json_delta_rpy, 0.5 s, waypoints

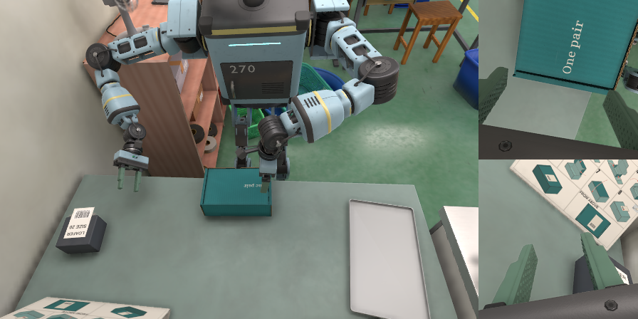R 516 -439 482, 96 10 -26, 26 -61 75, 47. L 481 35 515, 1 -14 -99, -100 -2 0, 100. Base. Camera 997 65 1280, -60 -12 -79, -8 99 -9

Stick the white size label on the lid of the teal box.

{"right": {"position": {"x": 8.9, "y": -110.4, "z": -11.2}, "rotation": {"roll": -23.5, "pitch": 5.7, "yaw": 3.6}, "grip": 0.52}, "left": {"position": {"x": 0.0, "y": -0.1, "z": 0.0}}, "base": {"forward": 0.1, "left": 0.1, "turn_left": 0.0}}
